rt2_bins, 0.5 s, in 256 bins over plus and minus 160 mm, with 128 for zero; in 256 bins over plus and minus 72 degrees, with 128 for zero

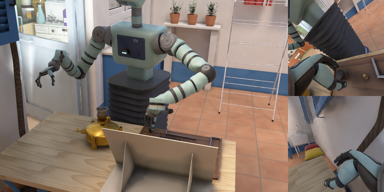R 512 -267 232, 49 59 -64, 77 -64 0, 50, tips 12 8 105, 18 71 105, 4 70 105. L 324 263 44, 0 0 -100, 62 78 0, 40, tips 13 -13 105, 20 -66 106, 5 -66 105. Base. Camera 1545 878 805, -81 -44 -39, -48 87 3

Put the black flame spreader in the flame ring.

0 128 128 128 128 128 128 98 128 128 128 128 128 128 128 128 128 127 128 126 128 128 128 171 128 121 128 128 133 128 128 132 128 128 128 128
